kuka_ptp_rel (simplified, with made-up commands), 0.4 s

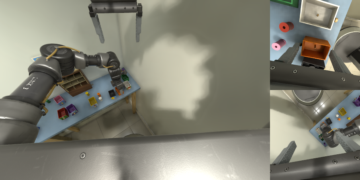R joints 157 -9 -131 89 -29 66 -158, 440 30 513, 0 0 -100, 0 100 0, 110. L joints 85 9 -113 77 -66 0 -82, 551 106 45, 0 0 -100, -87 -48 0, 83. Torso joints 737. Base. Camera 121 -4 672, 55 -3 -84, -6 -100 0

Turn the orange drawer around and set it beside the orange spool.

R: PTP_REL {A1 -0.09, A2 -0.09, A3 -0.10, A4 -0.18, A5 0.02, A6 0.09, A7 -0.07}
L: PTP_REL {A1 -0.39, A2 -0.25, A3 -0.24, A4 -0.95, A5 0.28, A6 0.21, A7 -0.56}
L: GRIP(66.4)
